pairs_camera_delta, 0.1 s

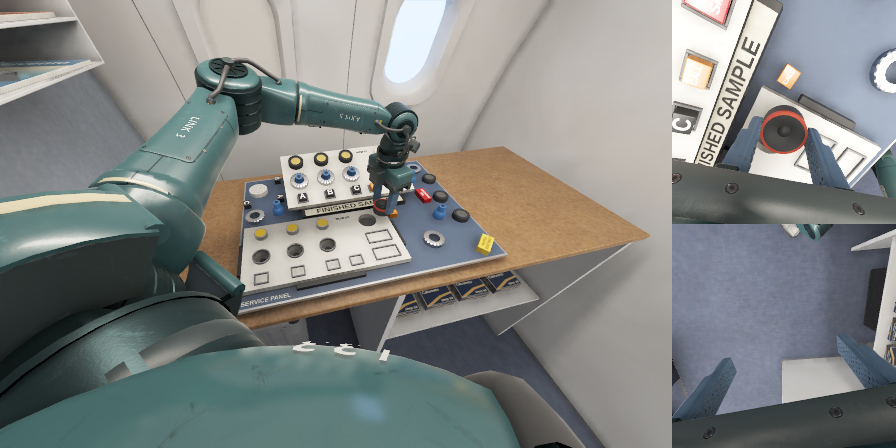R 482 308 75, 1 70 71, -37 -66 65, 110. L 125 -55 593, 1 71 71, 47 62 -63, 46. Base. Head 36 45. Camera 473, 0 -71 -71

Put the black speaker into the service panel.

R: position x=+0 y=+1 z=+0 | L: position x=-31 y=+12 z=-1 rotation rx=-0.3 ry=-0.2 rz=+0.2 grip=-10 | base forward=+0 left=+0 turn_left=+0.0
